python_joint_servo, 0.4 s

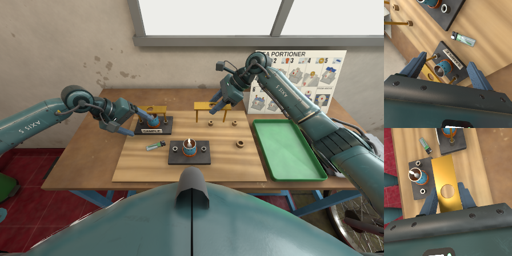R joints 55 25 -44 78 -100 87 -53, 544 -79 173, 1 58 -82, 100 0 1, 42. L joints 48 60 -57 109 -99 60 -117, 474 196 141, 27 -49 -83, -31 77 -56, 88. Torso joints 442. Base. Head 0 50. Camera 107 0 565, 64 0 -77, 0 -100 0
right.servo_j([0.955, 0.432, -0.759, 1.361, -1.754, 1.514, -0.921])
right.gripper.move(0.042)
left.servo_j([0.833, 1.040, -0.990, 1.901, -1.724, 1.042, -2.046])
left.gripper.move(0.088)
torso.move(0.442)
base.move(0.000, 0.000, 0.000)
head.move(0.000, 0.872)

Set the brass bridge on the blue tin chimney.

right.servo_j([0.874, 0.380, -0.842, 1.590, -1.851, 1.441, -0.685])
right.gripper.move(0.032)
left.servo_j([0.832, 1.041, -0.990, 1.902, -1.725, 1.041, -2.045])
head.move(-0.002, 0.870)
